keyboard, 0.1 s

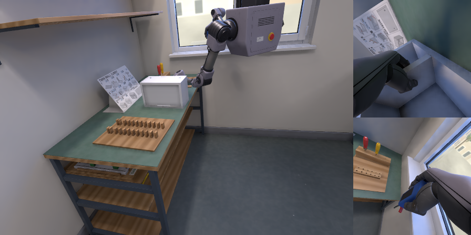R 288 227 1974, 0 100 1, -76 -1 65, 36, tips 15 23 124, 23 73 126, 5 74 125, -13 74 121, -33 69 109. L -170 535 1458, -30 26 -92, 92 -16 -35, 10, tips 15 -37 124, 22 -63 126, 5 -60 125, -12 -58 122, -30 -56 109. Base. Camera 1417, -5 47 88, 99 11 0

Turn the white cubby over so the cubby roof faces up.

R> x15 L> d1 r5 w3 i2 x10
